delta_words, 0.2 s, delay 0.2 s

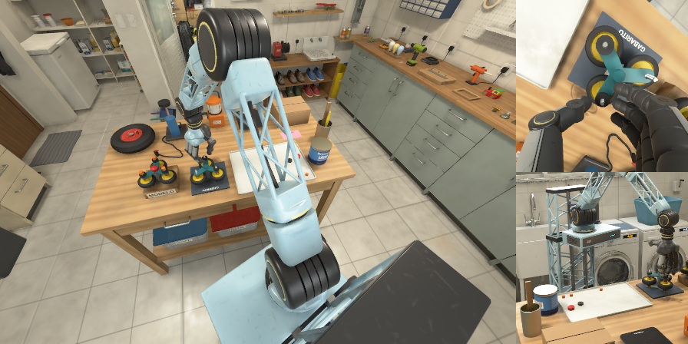R -272 705 718, 0 100 0, -72 0 -70, 36, tips 0 -30 176, 30 28 178, 0 29 178, -30 28 178. Camera 1711, 0 76 65, 100 0 0

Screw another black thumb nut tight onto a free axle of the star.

R left 1 away 1 ccw 45 open 1t500500500i500500500m500500500r500500500
